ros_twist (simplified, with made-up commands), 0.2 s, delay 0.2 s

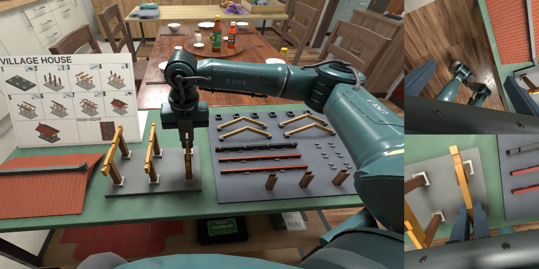R 455 -161 119, 0 0 -100, -37 -93 0, 7. L 410 312 278, 1 1 -100, 58 -82 0, 110. Base. Head -26 43. Camera 104 -36 497, 66 -32 -68, -44 -90 0

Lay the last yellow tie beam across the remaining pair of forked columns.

right_twist: {linear: {x: 0.000, y: 0.000, z: 0.003}, angular: {x: 0.00, y: -0.02, z: 0.00}}
right_gripper: {position: 0.021}
left_twist: {linear: {x: 0.000, y: 0.000, z: 0.000}, angular: {x: 0.00, y: 0.00, z: 0.00}}
left_gripper: {position: 0.110}
cmd_vel: {linear: {x: 0.000, y: 0.000}, angular: {z: 0.00}}
head: {pan: 0.00, tilt: 0.00}
